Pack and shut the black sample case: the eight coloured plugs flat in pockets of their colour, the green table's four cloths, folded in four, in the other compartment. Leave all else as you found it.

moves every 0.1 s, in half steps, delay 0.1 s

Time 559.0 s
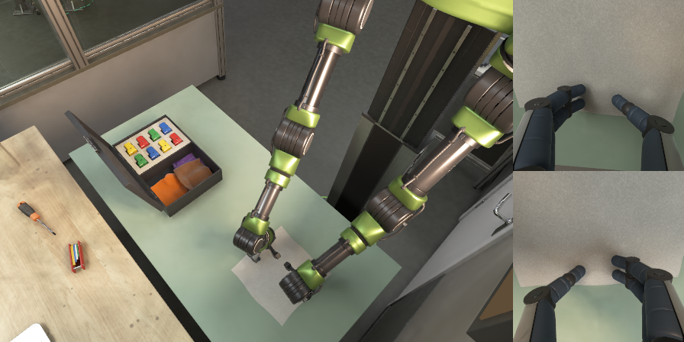C557 R514806361500600499428499431033t500475645i512525646m488525646e534697410 L547806326499600499572501569034t500526645i512475646m488475646e598708356

Rt500509497i500492498m500492498 Lt500490497i500508498m500508498
Rt500507499i500493499m500494499 Lt500492499i500507499m500507499
Rt500505500m500495500 Lt500495500
R502496503t500504500i500496500m500496500 Lt500496500i500504500m500504500
Rt500504500i500496500m500496500 Lt500496500i500505500m500504500
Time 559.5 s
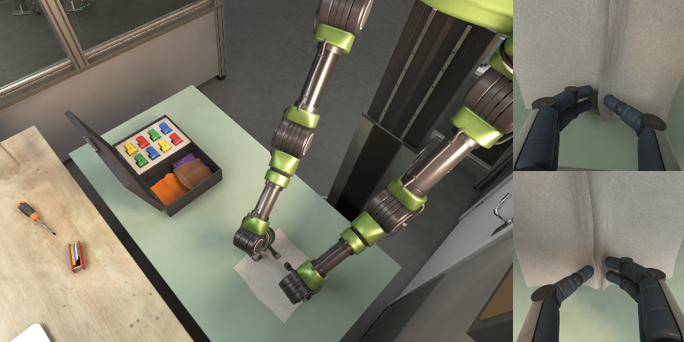C557 R514807361500600499428499431014t500485643i512516644m488516644e534698410 L547806326499600499572501569014t500515643i512484645m488484644e598708356

Rt500504500i500496500m500496500 L501496502t500496499m500505499
Ri500496500 Li500504500m500504500
R502496503t500501500i500498500 Lt500499500i500502500m500502500
Rt500499501i500499501m500499501 Lt500502502i500500501m500499501
Ri500500501m500500501 Lt500501501i500500501m500500501
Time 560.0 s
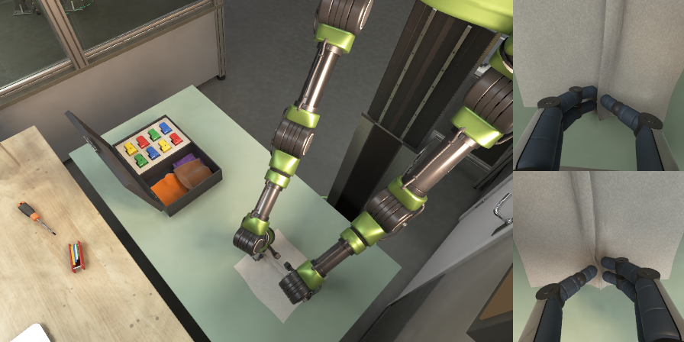C557 R513806361500600499428499431006t500489642i512512645m488512644e534698410 L547806326499600499572501569005t500511642i512489645m488489644e598708356

Rt500498502i500501501m500501501 Lt500500501
Lt500504502i500495501m500495502
Rt500498501 Li500495501
Rm500501501 Lt500504502m500496501
Lm500497501
Ri500501501 Lt500503501
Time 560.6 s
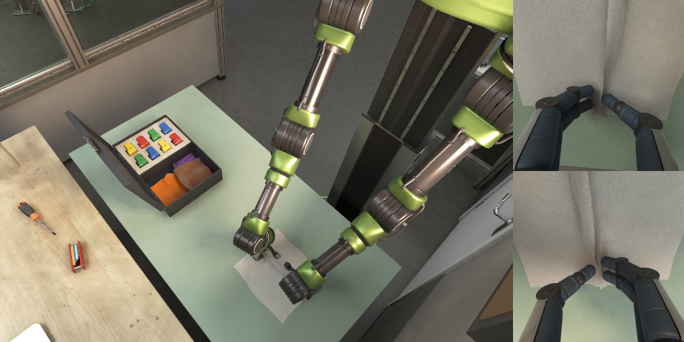C557 R514806361500600499428499431009t500487644i512512646m488513646e534698410 L547806326499600499572501569014t500515645i512484646m488485646e598708356

Lt500503501m500499500
Lt500498501i500504500m500504500
Rt500504499i500498499m500498499 Lt500496500m500505500
Ri500497499m500497499 Lt500496500i500505500
Rt500504499 Lt500495500i500505500m500505500
Rt500503499i500497500 Li500505500m500505500
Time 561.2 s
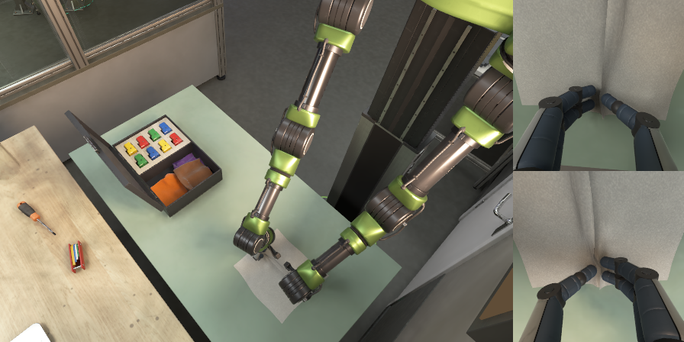C557 R514806361500600499428499431004t500490644i512510645m488511645e534698410 L547806326499600499572501569005t500511645i512489646m488489647e598708356

Rm500498500 Lt500496500i500505500m500505500
Ri500498500 Lt500496500i500505500m500505500
R502496503t500502500m500498500 Lt500496500i500505500m500505500
Lt500497500i500506500m500506500
Rm500498500 Lt500500499i500507499m500507499
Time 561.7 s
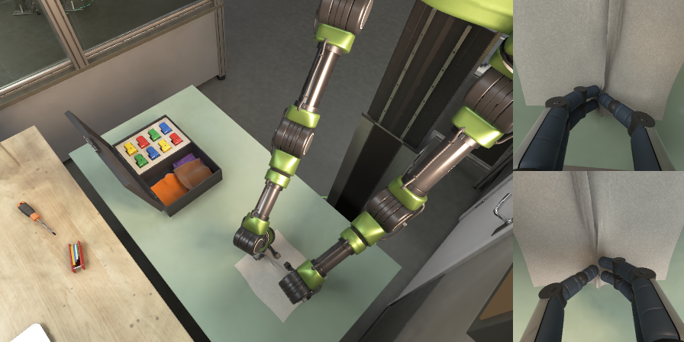C557 R514806361500600499428499431000t500492643i512509645m488509645e534698410 L547806326499600499572501569000t500509646i512493648m488493648e598708356

Rt500502499i500498499 L504502502t500496498i500504498m500504498
Rm500497499 Lt500491497i500506497m500506497
Ri500497499 Lt500489497i500506497m500506497
Lt500490496
Rt500502500
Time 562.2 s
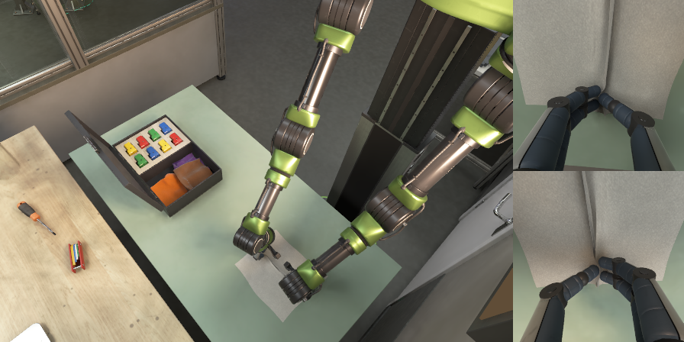C557 R514806361500600499428499431000t500493643i512508645m488508645e534698410 L547806326499600499572501569000t500508646i512495647m488495647e598708357

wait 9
R502494503 L503496501t500492497
R502488503499500503500 L503492501498500501500
R502484503498500504500 L503486501497500502500
R502478503494500506500 L504480502494500506500i500506497
R502474503492500507500 L502474503492500507500
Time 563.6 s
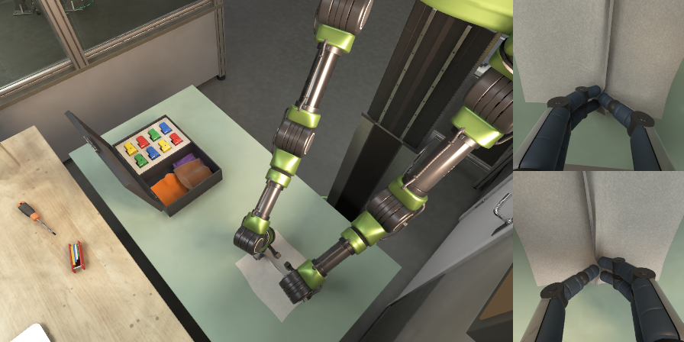C557 R514805361499600499428498431000t500493644i512508645m488508645e536701413 L547805326499600499572502569000t500508646i512495647m488495647e600709357

R502470503490500511500 L501470502490500511500
R501468502487500513500m500498500 L500468500487500513500
R498466501486500515500 L500468500485500514500
R498474501488500512500 L499474498488500512500
R498484501 L500484500
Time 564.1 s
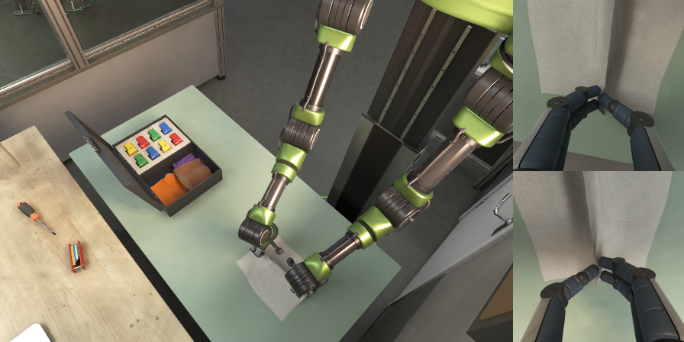C557 R513800361492599492428488431000t500493644i512508645m488509646e543710424 L547799326492599491572512569000t500508646i512495647m488495647e608714363

Lt500493497
hold
hold
Ri500498500
hold
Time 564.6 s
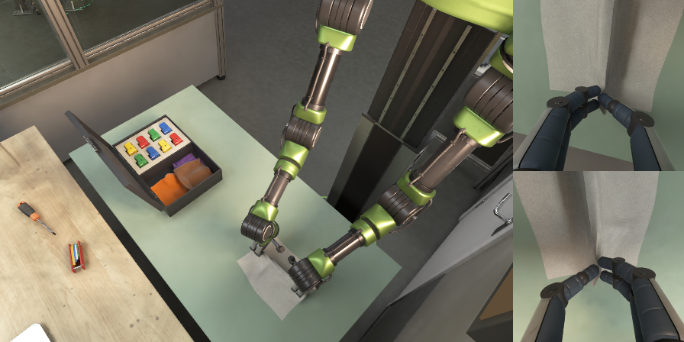C557 R513798360489599489429484432000t500492644i512508645m488508646e544711427 L546798325489599489571516568000t500508646i512495647m488495647e610715365

R502496503498500501500 L501496502
R501490502498500504500i500497499 L501490502497500502500
R500482500494500506500 L499482498494500506500
R496474498492500510500 L499476498490500511500
R496470498488500512500 L495470496488500512500
